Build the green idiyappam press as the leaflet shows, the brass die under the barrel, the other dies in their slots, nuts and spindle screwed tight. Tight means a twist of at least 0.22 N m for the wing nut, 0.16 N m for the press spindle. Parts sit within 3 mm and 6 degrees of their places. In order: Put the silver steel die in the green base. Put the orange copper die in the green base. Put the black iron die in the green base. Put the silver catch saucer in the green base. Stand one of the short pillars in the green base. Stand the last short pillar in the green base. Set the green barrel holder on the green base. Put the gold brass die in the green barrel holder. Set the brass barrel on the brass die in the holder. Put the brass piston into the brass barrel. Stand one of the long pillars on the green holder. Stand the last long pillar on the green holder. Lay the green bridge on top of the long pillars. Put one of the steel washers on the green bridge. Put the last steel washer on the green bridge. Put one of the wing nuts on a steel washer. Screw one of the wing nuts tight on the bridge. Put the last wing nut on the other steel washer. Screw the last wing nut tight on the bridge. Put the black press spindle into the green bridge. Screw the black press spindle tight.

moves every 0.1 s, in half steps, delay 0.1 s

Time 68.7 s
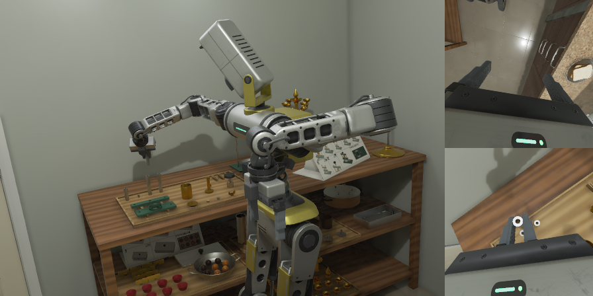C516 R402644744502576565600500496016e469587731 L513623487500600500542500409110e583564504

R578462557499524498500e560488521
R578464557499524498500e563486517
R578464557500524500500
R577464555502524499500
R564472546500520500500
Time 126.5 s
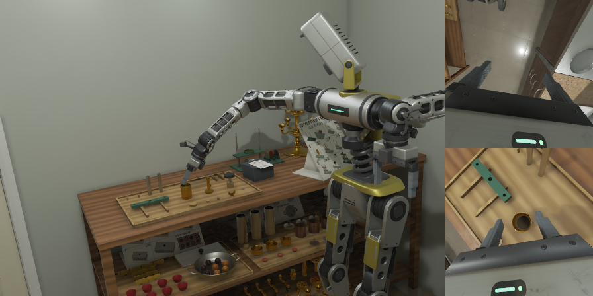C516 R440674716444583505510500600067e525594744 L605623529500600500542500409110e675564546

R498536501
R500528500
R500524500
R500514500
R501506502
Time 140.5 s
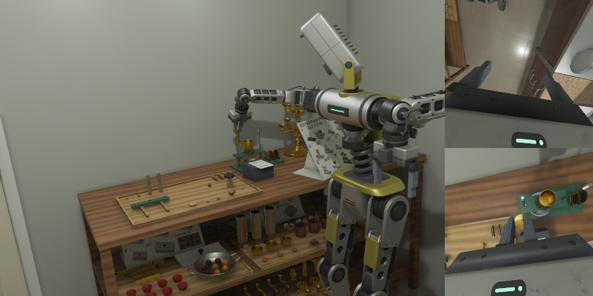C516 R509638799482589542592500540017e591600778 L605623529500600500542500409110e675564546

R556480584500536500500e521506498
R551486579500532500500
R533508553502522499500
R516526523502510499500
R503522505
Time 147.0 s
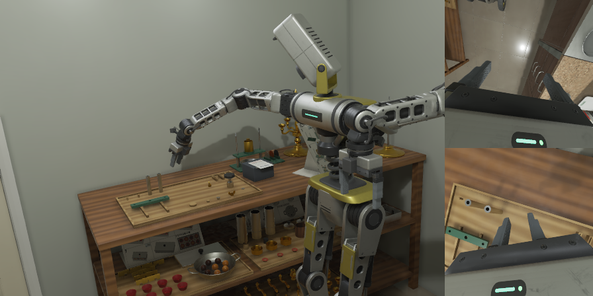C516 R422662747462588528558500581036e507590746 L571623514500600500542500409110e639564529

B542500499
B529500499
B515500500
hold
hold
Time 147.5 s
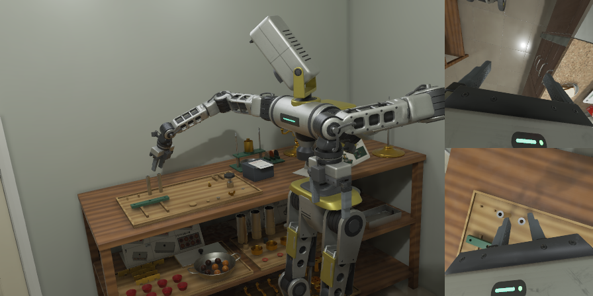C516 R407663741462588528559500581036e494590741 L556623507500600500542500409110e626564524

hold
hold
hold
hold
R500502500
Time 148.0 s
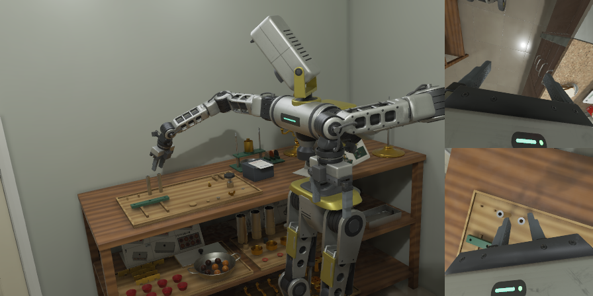C516 R407662741462588528559500581036e495590741 L556623507500600500542500409110e627564524

R500520500
R501540502
R502552504
R502552504
R501544502
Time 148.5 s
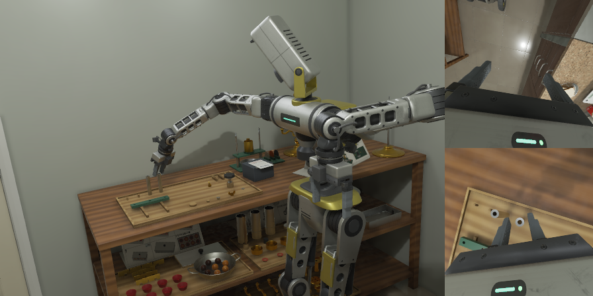C516 R408672741462588528559500581036e492592739 L556623507500600500542500409110e627564524

R498536501
R500530500
R500524500
R500514500499500498500
hold
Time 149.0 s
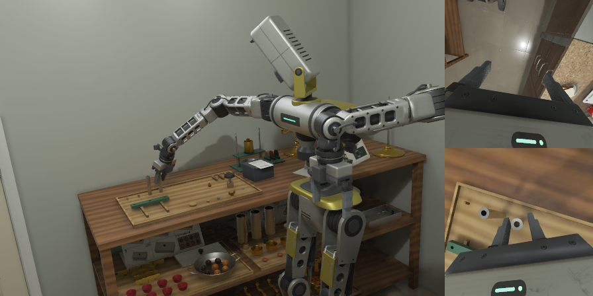C516 R407680741462588528559500581036e489594736 L556623507500600500542500409110e627564524

hold
R500500500500500500472
hold
hold
hold
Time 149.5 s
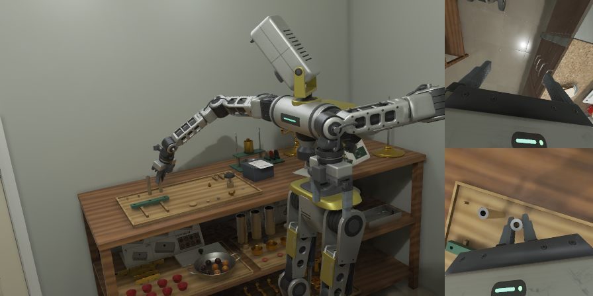C516 R407680741462588527558500581017e489594736 L556623507500600500542500409110e627564524

R500496500
R500480500
R500462500
R500450500
R500446500
R500454500
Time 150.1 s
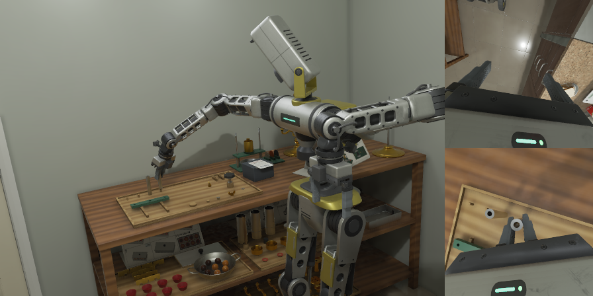C516 R407672741462588527558500581017e493591739 L556623507500600500542500409110e627564524

R500466500
R500482500
hold
R500498500
hold
hold
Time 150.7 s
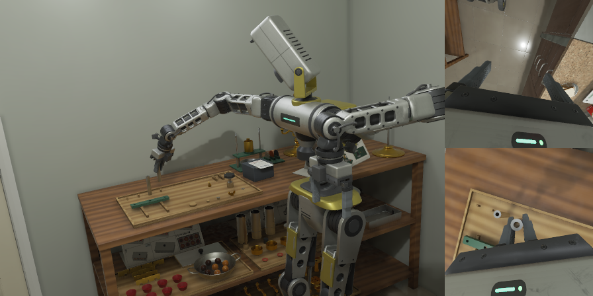C516 R407666741462588527558500581017e494591740 L556623507500600500542500409110e626564524

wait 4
R523486515500510500500
R548472532500522500500
R568460546500532500500
R577456550500536500500
R581454553500538500500
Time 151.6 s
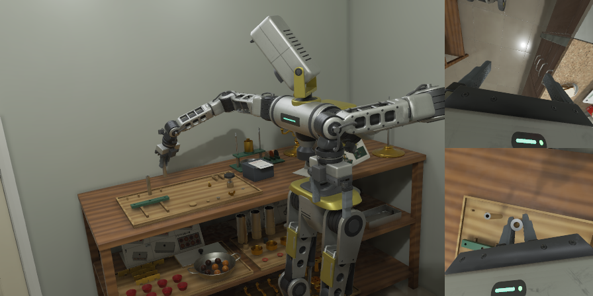C516 R418659748467588533572500570017e505591748 L556623507500600500542500409110e626564524

R581452553500538500500
R581454553500540500500e564520523
R584456554500540500500e560522521
R586462555501538497500e557524515
R589464555501538497500
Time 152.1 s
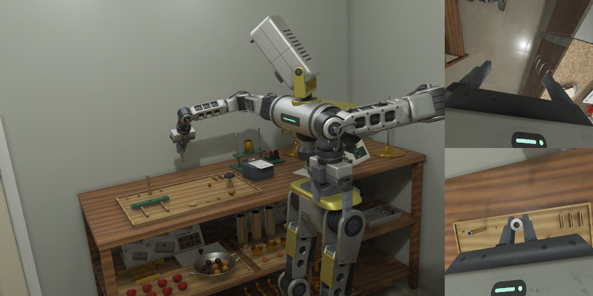C516 R440647762480588543591501541017e523596755 L556623507500600500542500409110e626564524

R589468555500538500500
R593472558500540500500
R593474558501540497500e558520504
R595476557501538497500
R595478557500538500500
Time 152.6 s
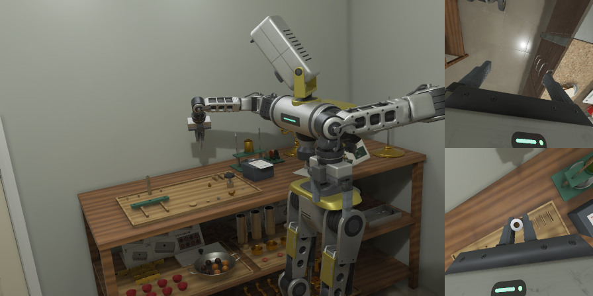C516 R464639777497588547600500507016e539601756 L556623507500600500542500409110e627564524

R595478557500538500500e557476502
R594478555499538498500e557452502
R594476555501538497500e554440499
R592474556500540500500e552452496
R592476556500540500500e547458491
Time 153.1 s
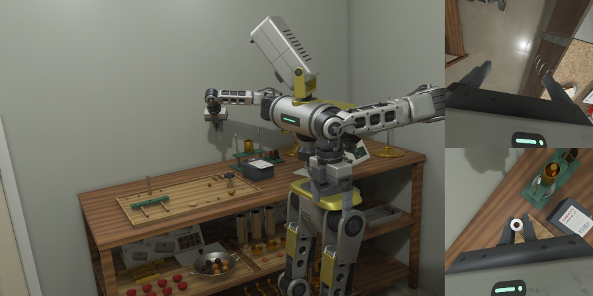C516 R489634792514588545596500472016e554591756 L556623507500600500542500409110e627564524

R594476555500538500500e540462491
R593476554502536499500e536476491
R593476554502538499500e531492491
R591476554500538500500
R591478555500538500500
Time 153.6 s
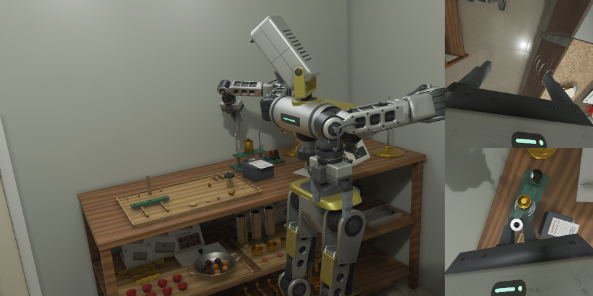C516 R514627807528588537580500440016e563585754 L556623507500600500542500409110e627564524

R585484548502534499500
R559506532502524499500
R526528516500512500500
R507526505
hold
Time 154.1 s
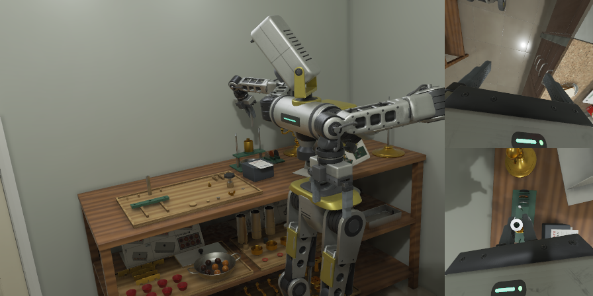C516 R530629816536589530564500424016e565585753 L556623507500600500542500409110e627564524

hold
R499498498
R501498502
R515498512
R532498524502500499500e508508498
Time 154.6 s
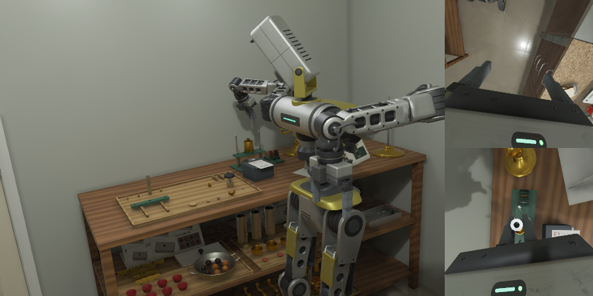C516 R530629816535589530565500424016e565585753 L556623507500600500542500409110e627564524

R540500529e508506498
R533502526
R519504515
R507508505
R500510500
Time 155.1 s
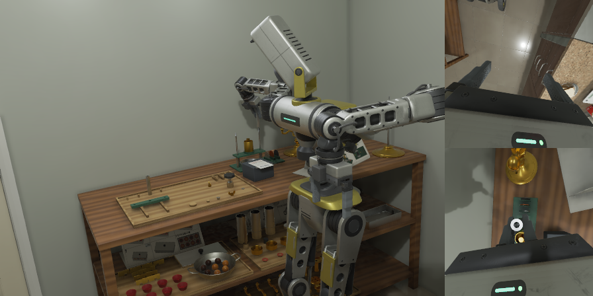C516 R538630822536588531565500424016e567586752 L556623507500600500542500409110e627564524

R500510500
R500508500
R500508500
hold
hold
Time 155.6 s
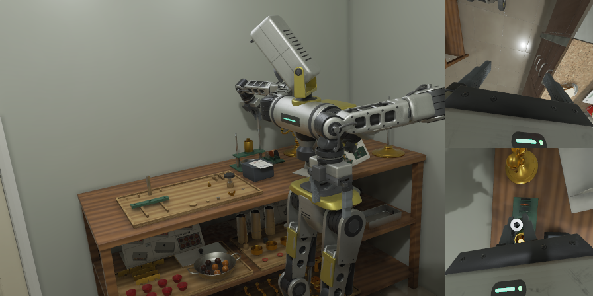C516 R538632822536588531565500424016e567587752 L556623507500600500542500409110e627564524

hold
R499506498
R499518498
R502542499
R500562500
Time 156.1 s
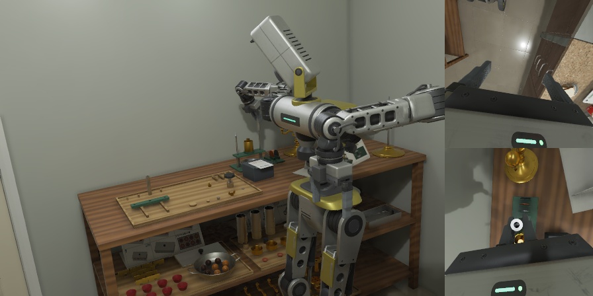C516 R538637822536588531565500424016e567588752 L556623507500600500542500409110e626564524

R500578500e496536502
R500584500e496540500
R500580500e495542498
R500570500
R499552498
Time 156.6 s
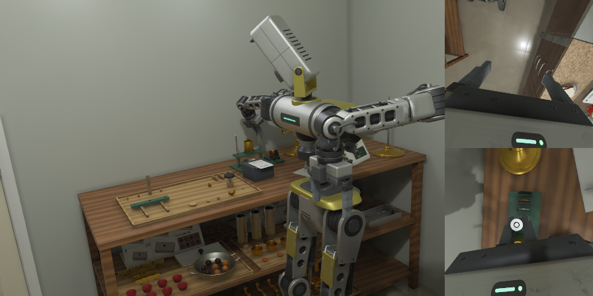C516 R538658822536588531564500424016e566598752 L556623507500600500542500409110e627564524

R499528498
R499510498
R500502500
R500500500
hold
R500500500500500500514
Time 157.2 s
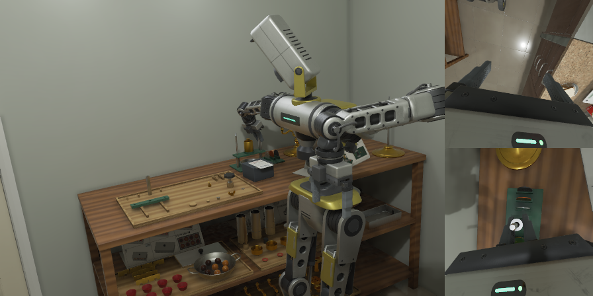C516 R538662822536588531565500424016e565600752 L556623507500600500542500409110e626564524

hold
hold
hold
R499494498
R488472490
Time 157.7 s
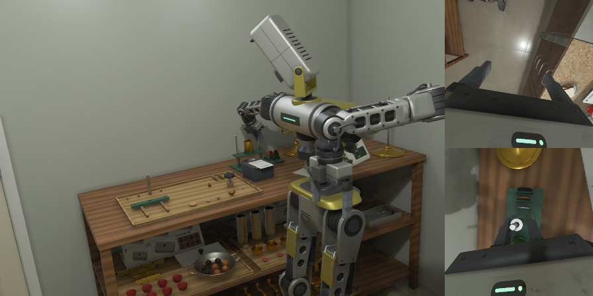C516 R538661822536588531565500424030e565600752 L556623507500600500542500409110e626564524

R478446480
R468424474
R467416470e499468503
R469428475e496476502
R477448481500498500505
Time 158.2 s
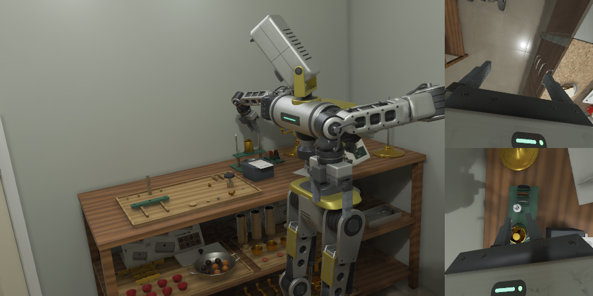C516 R530643816536588531565501424030e566592753 L556623507500600500542500409110e627563524

R467472479500490500500
R455488474500480500500
R439496468502470499500
R429498462503466501500e493500504
R424498458503464501500e490506503
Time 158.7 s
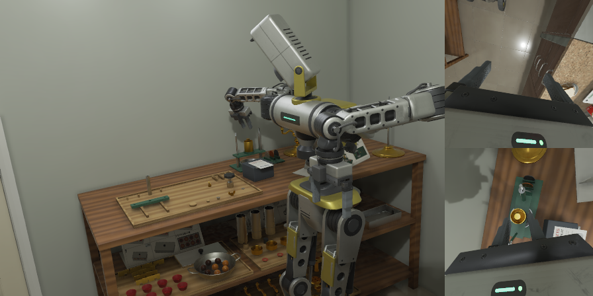C516 R517639808529588539579501438035e565590753 L556623507500600500542500409110e626564524

R424498458503462501500e485502506
R423498459503462501500e479498504
R424498458503464501500e479498506
R425498460503464501500e474500507
R425498460502462499500e474500507
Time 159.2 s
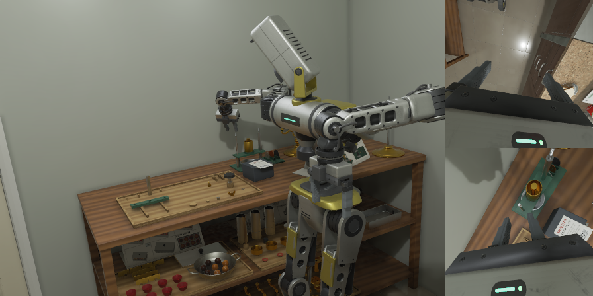C516 R497638797513586549595503468035e560590755 L556623507500600500542500409110e627564524

R427498459503462501500e472500507
R428498461503462501500e473500505
R432498463503464501500e474498507
R432498463503464501500e473500505
R433498462503462501500
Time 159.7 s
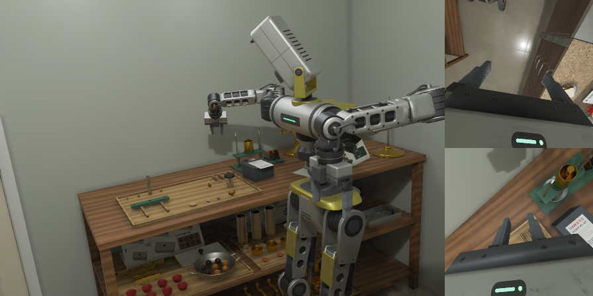C516 R478638787496585552600504503035e552590756 L556623507500600500542500409110e627564524

R435498461503462501500
R435498461503464501500
R435498461503464501500
R433498462503462501500e469504505
R435498461503462501500e469506500
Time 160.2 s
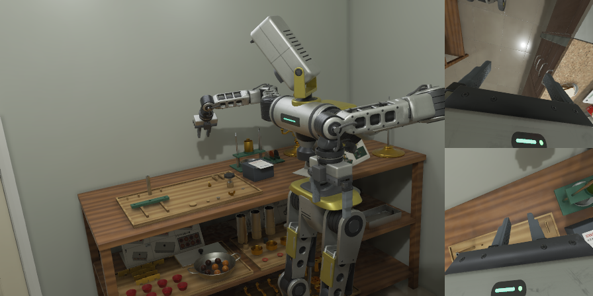C516 R460637776477584550593503537035e544589757 L556623507500600500542500409110e627564524

R434498460501462502500e467504501
R434498460503464501500e466502499
R434498460503464501500
R433500458503462501500
R427508454503462501500
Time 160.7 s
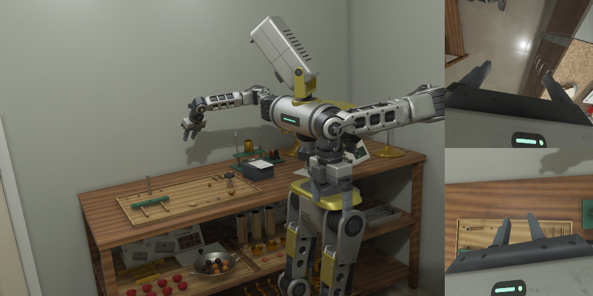C516 R442637765461583541575502566035e534590757 L556623507500600500542500409110e627564524

R421518451503464501500
R416530446503468501500
R414540445501472502500
R415546445501476502500
R419552447501480502500
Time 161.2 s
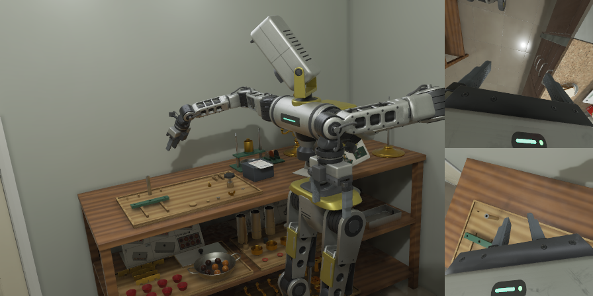C516 R420646751451582530553501584035e516590753 L556623507500600500542500409110e627564524

R419554447503480501500
R420554449503480501500
R420552449503482501500
R424552453501484502500e427514450
R446548465500488500500e444510457
